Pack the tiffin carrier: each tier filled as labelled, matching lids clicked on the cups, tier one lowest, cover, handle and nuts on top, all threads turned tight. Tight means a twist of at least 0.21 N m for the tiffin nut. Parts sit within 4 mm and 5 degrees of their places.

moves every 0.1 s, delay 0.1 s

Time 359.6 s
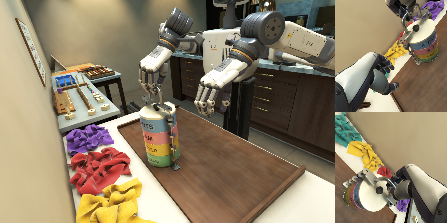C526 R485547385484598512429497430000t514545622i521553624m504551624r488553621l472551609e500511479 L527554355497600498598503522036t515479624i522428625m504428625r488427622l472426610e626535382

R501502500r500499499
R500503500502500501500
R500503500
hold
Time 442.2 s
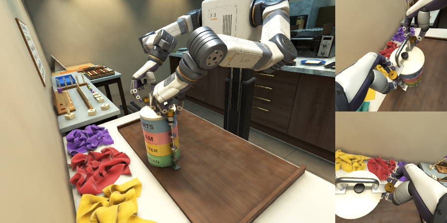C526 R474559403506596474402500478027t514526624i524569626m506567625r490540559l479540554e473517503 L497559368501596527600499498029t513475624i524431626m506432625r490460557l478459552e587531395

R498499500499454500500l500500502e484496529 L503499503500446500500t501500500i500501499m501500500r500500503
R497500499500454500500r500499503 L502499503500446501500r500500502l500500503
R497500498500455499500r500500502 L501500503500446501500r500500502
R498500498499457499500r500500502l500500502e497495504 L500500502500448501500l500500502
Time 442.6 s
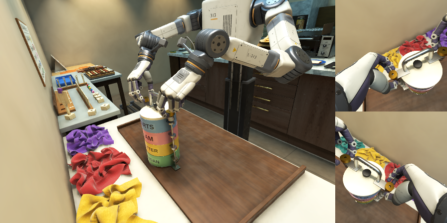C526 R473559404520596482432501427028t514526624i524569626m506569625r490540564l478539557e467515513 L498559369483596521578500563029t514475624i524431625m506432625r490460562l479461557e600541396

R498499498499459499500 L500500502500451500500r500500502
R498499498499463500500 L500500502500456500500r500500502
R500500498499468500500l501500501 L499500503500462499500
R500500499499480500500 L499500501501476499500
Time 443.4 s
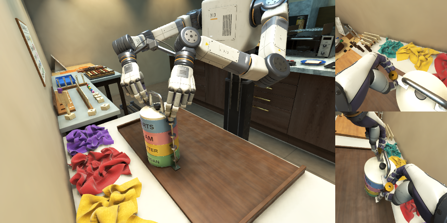C526 R473559403528596499497500400028t514526624i524569626m506569625r490540566l479539559e469516509 L497559369472596501502500600028t515475624i524432625m507431625r491460565l478461559e588545404

Rt501504500i500494499m500491500 L500501500500501500500t500496500i500509500m500505500
R500501500500502500500i500494500 L499501500500502500500
R500501501501511501500m500496500 L500501499500513500500t500496500i500505500m500505500
R501501502501525501500i499500500 L500500499500530500500t501500500i499502500m500501500
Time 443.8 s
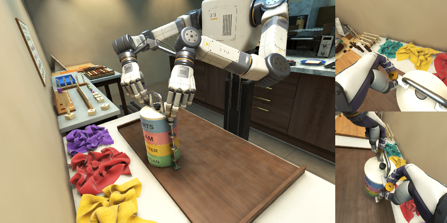C526 R473559403528596499496500400022t515527624i524565625m506564626r490540566l479539559e469516509 L497559369472596501504500600023t515473624i525435626m507435625r491460566l479461559e588545404

R502500503500535500500t501509498i499498499m500497498r500501499l500500499 L500500498500543500500t501493499i499504499m500503499r500500499
R502500503499540500500t501513496i499495498m500493497r500500497l500500497 L499500498500547500500t501488497i498508498m499505498r499500497l500500497
R501499502499542500500t501514496i499493498m500491496 L498500499500550500500t501485496i498510497m499506497l501500497
R501499502500544500500t501512497m499490496r500500497 L498500499500552500500r500500497
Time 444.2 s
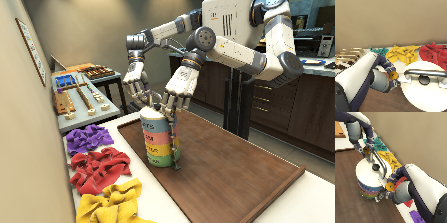C526 R474559404524596489457500410020t515530624i524565625m506566626r490540565l479539558e466513515 L497559369477596514550500587020t515471624i524435626m506436625r490460565l478461559e597544399

R501499502500547500500m499490496r500500497l501501498 L498500499501556501500t501485496i499512496m500507497r500500497l501499498
R501499501500548500500l501501498 L497500499501556501500m500507498l501499498
R501499501500547500500r500500497l501501498 L497500499501555501500r500500497l500500498
R502499501500543500500t500512496r500500497l500500498 L497499500500551500500r500500497l500500498
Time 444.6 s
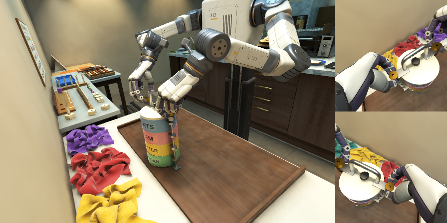C526 R474559404514596477414500450020t516530624i524564625m506565625r490540561l479540555e469514509 L497559368492596526594499533019t515470624i524436626m506437625r490460561l479460555e596536395

R501499501500536500500t499507498i499497499m500494498l500500498e519501471 L497499501500543501500
R501499501500521500500r500501497l500500498 L499499501500526501500m500506498r500499497l500499498
R501499502500509501500 L500499501
Rl500501499 Lt501490497i498509498m500503499l500499498
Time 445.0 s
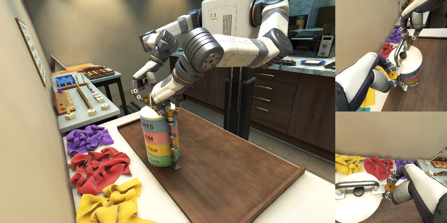C526 R474559403502596473400500495020t515529624i523564625m506565625r491540558l479540553e476515499 L496559368506596527597500477019t514471624i525436626m506438625r490460558l479460553e580524396

R501499501500500500500t500509498r499501499l500501499 Lr500499499
R500499501t500510497m500493497
R500499501500498499500t500505499i500498500m500497499 L502499501499499500500t501495499i499504499m500502500
R500499501500497500500t500499500i500501500m500501500r501499500l500499501 L503499502499497500500t500499500i500500499m500500499r500501500l500500501
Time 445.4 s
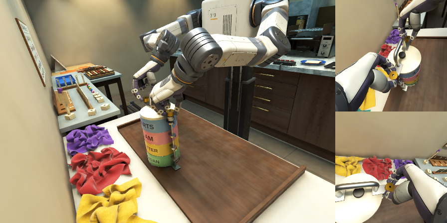C526 R474559404501596473400500497020t515529624i523564625m506565625r490541556l479541551e476515498 L496559368507596527597500476019t514471624i524436626m506438625r490458556l478459551e579523396

R500499501500488500500t500497500i500503500m500503500 L504500502500485500500t500502500i500498500m500498500
R500499501500474500500 L504500501500469500500t500504500i500496499m500496499
R499499501500462499500e480497531 L504499501500455500500m500497500
R498499501500456500500 L503499503500448500500e540533501
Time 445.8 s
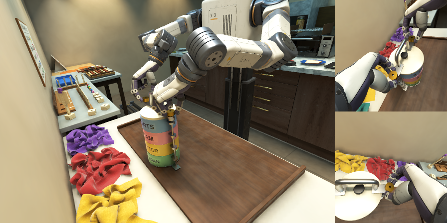C526 R474559404505596473402500481025t515526624i524566625m506567625r491540557l478540552e473515502 L497559369502596527600499495024t514473624i524433626m506434625r490459557l478459552e587530395

R497499500500454500500i500501500m500501500r500499502l500500502 L502500503500446501500e526533510
R498501499500452499500 L502500503500444501500
R498500498499452499500e492493515 L501500502500444501500
R498500498498455499500r499500501 L501500502500447501500
